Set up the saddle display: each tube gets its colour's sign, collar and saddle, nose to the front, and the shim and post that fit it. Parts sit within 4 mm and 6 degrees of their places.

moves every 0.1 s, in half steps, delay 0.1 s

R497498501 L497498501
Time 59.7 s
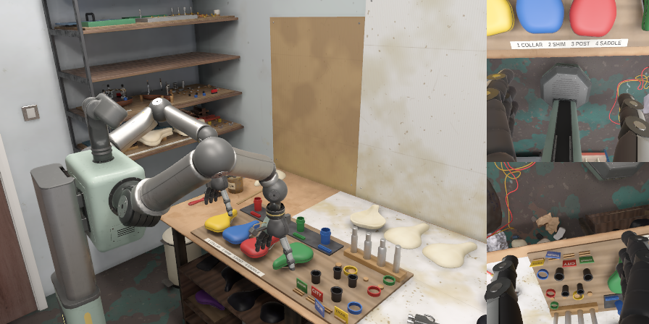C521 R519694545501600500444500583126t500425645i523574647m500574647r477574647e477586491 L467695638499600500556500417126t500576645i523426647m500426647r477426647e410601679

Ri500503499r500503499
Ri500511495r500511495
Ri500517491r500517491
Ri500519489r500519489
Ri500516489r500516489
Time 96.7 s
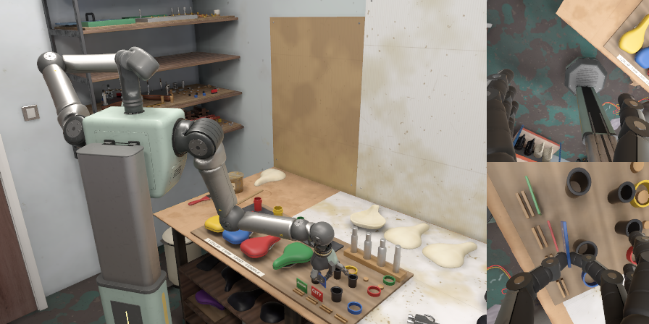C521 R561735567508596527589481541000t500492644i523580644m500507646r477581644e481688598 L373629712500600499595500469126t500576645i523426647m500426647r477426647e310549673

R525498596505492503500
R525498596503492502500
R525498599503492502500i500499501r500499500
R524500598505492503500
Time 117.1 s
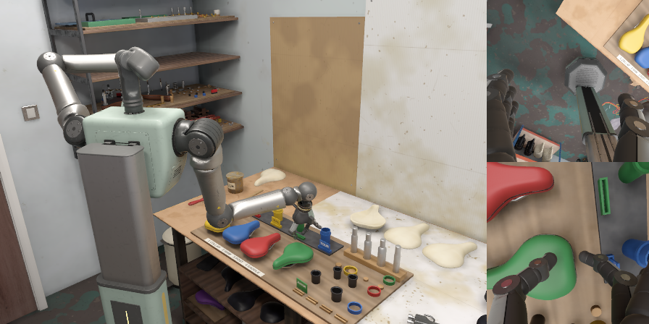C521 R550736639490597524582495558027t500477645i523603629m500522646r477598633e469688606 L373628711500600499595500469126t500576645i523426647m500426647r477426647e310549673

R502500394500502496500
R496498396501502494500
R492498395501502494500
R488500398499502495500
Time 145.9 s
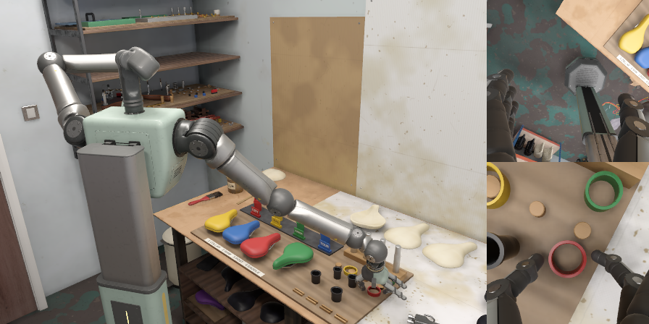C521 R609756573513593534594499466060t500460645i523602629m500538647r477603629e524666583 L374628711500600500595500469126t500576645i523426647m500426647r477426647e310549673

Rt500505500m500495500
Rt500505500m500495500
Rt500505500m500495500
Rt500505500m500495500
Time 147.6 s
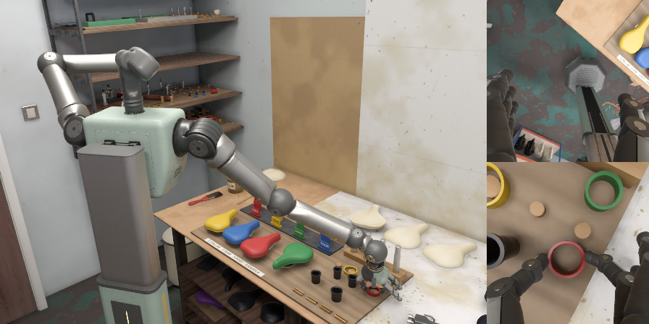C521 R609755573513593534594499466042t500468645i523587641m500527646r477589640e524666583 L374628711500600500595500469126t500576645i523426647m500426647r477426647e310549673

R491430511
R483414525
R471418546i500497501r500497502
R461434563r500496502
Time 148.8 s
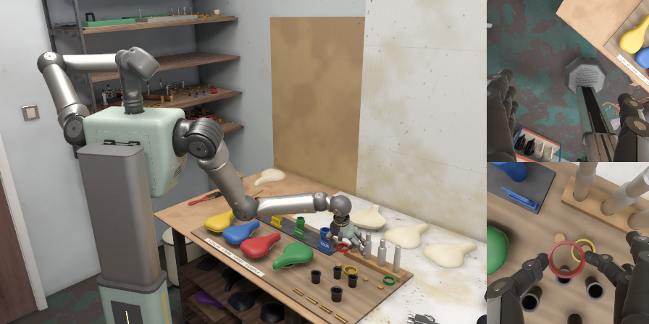C521 R586731611514593533594499466042t500468645i523578645m500527646r477578645e492683607 L373628711500600499595500469126t500576645i523426647m500426647r477426647e310549673

R445498589
R446498587
R445500589503498499500
R446500587
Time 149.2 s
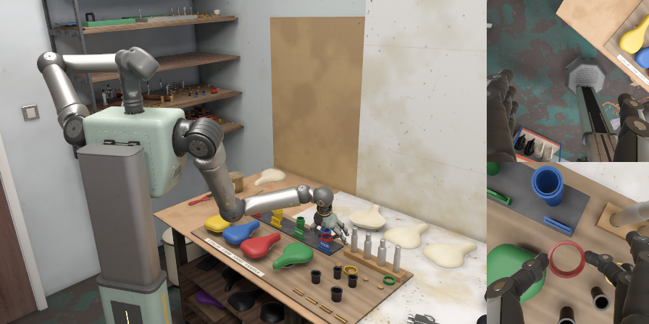C521 R574731631514593533594499466042t500468645i523578645m500527646r477578645e479685610 L373629711500600499595500469126t500576645i523426647m500426647r477426647e310549673

R446498587
R446498587
R445498589e478498510
R446498587
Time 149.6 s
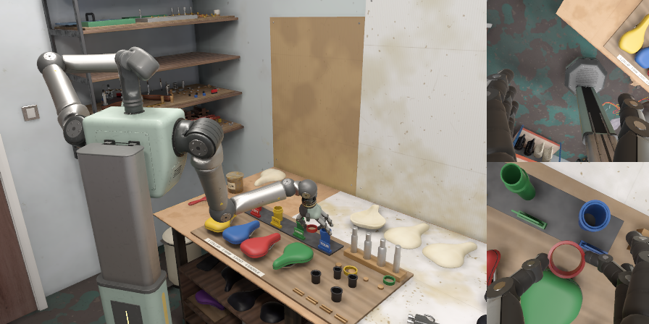C521 R563731651514593534594498466042t500468645i523578645m500527646r477578645e470686612 L373629711500600499595500469126t500576645i523426647m500426647r477426647e310549673

R446498587
R446498587
R445498589502500501500
R448498588
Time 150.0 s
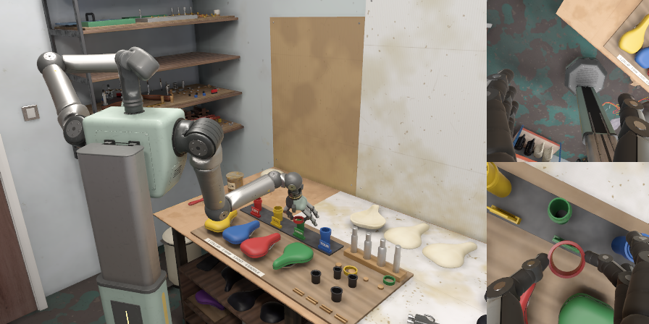C521 R551731671514593534594498466042t500468645i523578645m500527646r477578645e466685615 L373629712500600499595500469126t500576645i523426647m500426647r477426647e310549673

R448498588
R447498585
R446498587
R449498586
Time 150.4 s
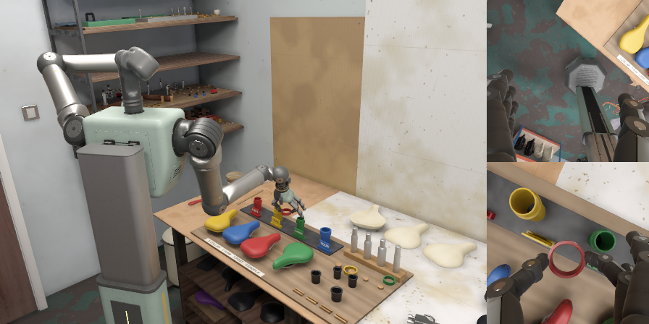C521 R540731689513593534594499466042t500468645i523578645m500527646r477578645e463683621 L373629712500600499595500469126t500576645i523426647m500426647r477426647e310549673

R448498588
R445498589e493474540
R447496585e497476537
R447498585e501474538
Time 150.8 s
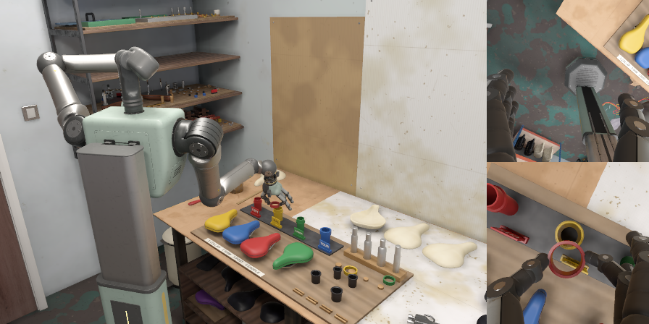C521 R527731711513593534594499466042t500468645i523578645m500527646r477578645e461677630 L373629712500600500595500469126t500576645i523426647m500426647r477426647e310549673

R446500587e501468542
R449502586
R454502578
R459506566
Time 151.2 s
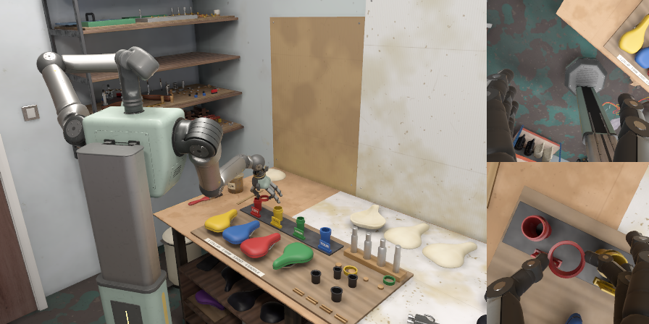C521 R516732731514593533594498466042t500468645i523578645m500527646r477578645e460670640 L373629711500600500595500469126t500576645i523426647m500426647r477426647e310549673

R469510549
R481514533
R491510516
hold
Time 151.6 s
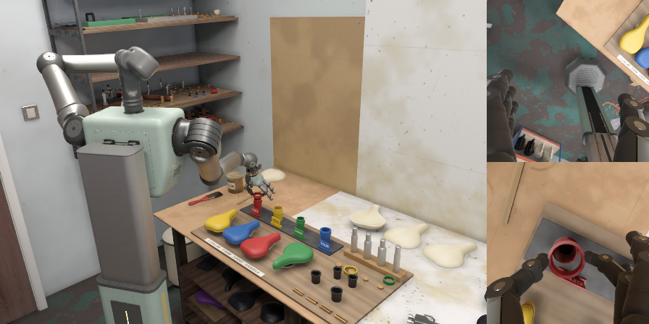C521 R508735743514593534594498466042t500468645i523578645m500527646r477578645e461663648 L373629712500600499595500469126t500576645i523426647m500426647r477426647e310549673

hold
hold
hold
hold
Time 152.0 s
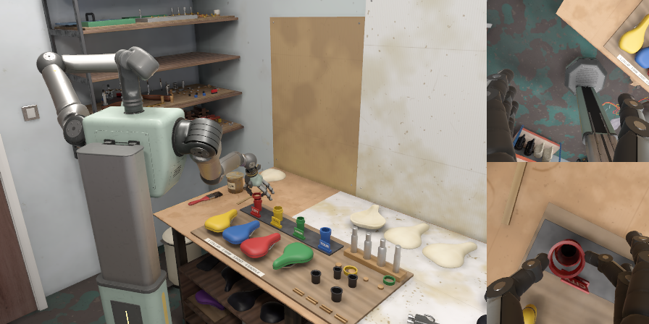C521 R508735744513593534594499466042t500468645i523578645m500527646r477578645e461662648 L373629712500600499595500469126t500576645i523426647m500426647r477426647e309549673

R503498495
R504498493
hold
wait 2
R503500499
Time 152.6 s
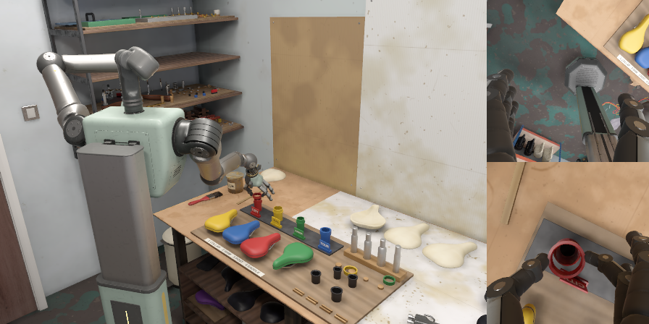C521 R508735743513593534594499466042t500468645i523578645m500527646r477578645e461663648 L373629712500600499595500469126t500576645i523426647m500426647r477426647e310549673

R503502502
R503506502
R503508499
R502508497
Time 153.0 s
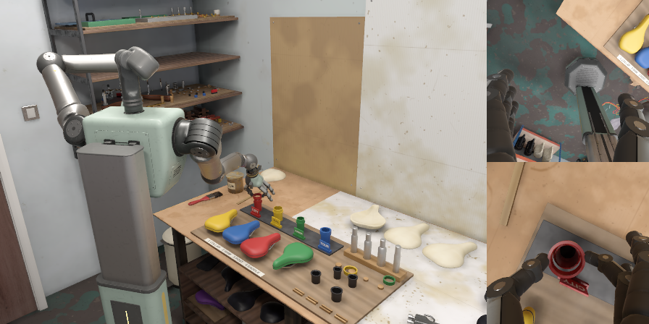C521 R509737744513593534594499466042t500468645i523578645m500527646r477578645e462662648 L373629712500600499595500469126t500576645i523426647m500426647r477426647e310549673

R502508497
R502510497
R502508497
R501508498
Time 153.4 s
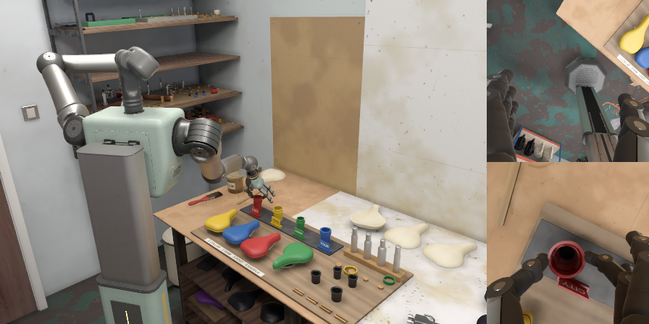C521 R509739744513593534594499466042t500468645i523578645m500527646r477578645e463662649 L373629712500600499595500469126t500576645i523426647m500426647r477426647e310549673

R499508497
R500508496
R500508496
hold
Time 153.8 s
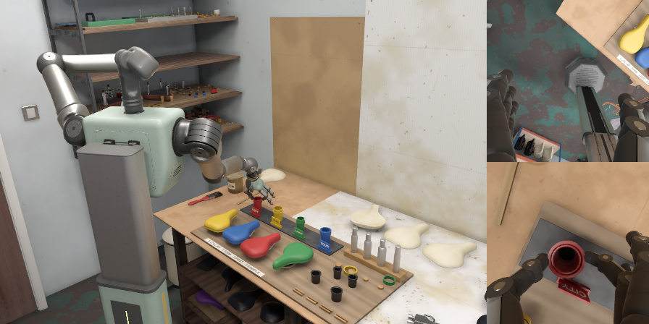C521 R509741744513593534594499466042t500468645i523578645m500527646r477578645e464661649 L373629712500600499595500469126t500576645i523426647m500426647r477426647e310549673

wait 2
Rt500509498m500487497
Rt500502500m500497500
Rt500499500m500501500
hold
Rt500499500
Rt500499500m500500499
Rt500496500m500503500
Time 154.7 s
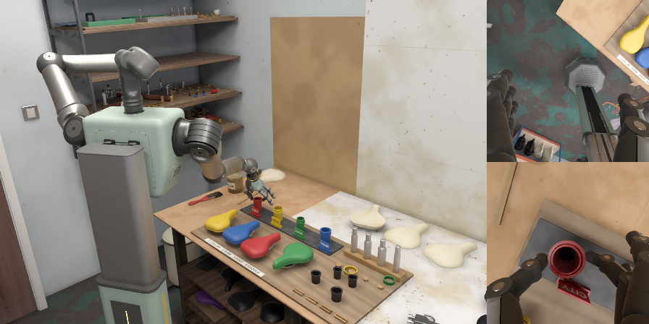C521 R509742744513593534594499466046t500466645i523578645m500529646r477578645e464661649 L373629712500600499595500469126t500576645i523426647m500426647r477426647e310549673

Rt500492500i500510495m500510500r500510495
Rt500489500i500514492m500512500r500514492
Rt500489500i500514492m500513500r500517489
Rt500491500i500513491m500510500r500513491
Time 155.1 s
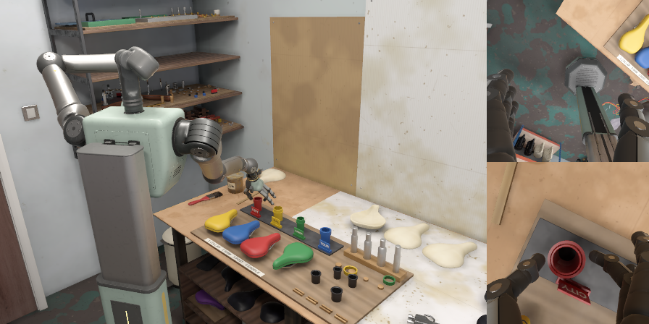C521 R509742744513593534594499466060t500460645i523586641m500537646r477586642e464661649 L373629712500600499595500469126t500576645i523426647m500426647r477426647e310549673

Rt500495500i500511492r500511492
Ri500508493r500507494
Ri500505496
Rr500502498
